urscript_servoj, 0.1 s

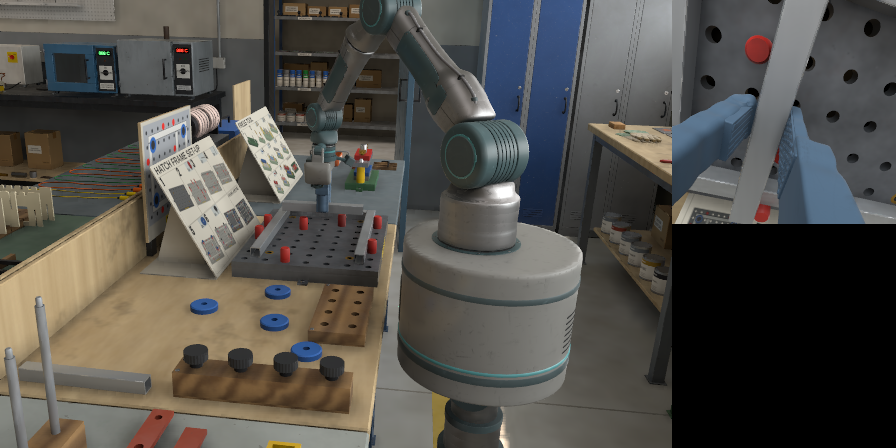R joints 32 45 96 0 39 -50, 524 -313 102, -1 0 -100, -30 95 0, 24. Torso joints 254. Base. Camera -217 1200 598, 40 -86 -31, -90 -43 2
servoj([0.5651, 0.7882, 1.6711, -0.0004, 0.6850, -0.8684])
rq_move(186)
set_torso([0.254])
set_base([0.000, 0.000, 0.0000])

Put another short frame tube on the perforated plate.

servoj([0.5693, 0.7935, 1.6769, 0.0047, 0.6714, -0.8808])
rq_move(217)
set_base([0.000, 0.000, 0.0001])
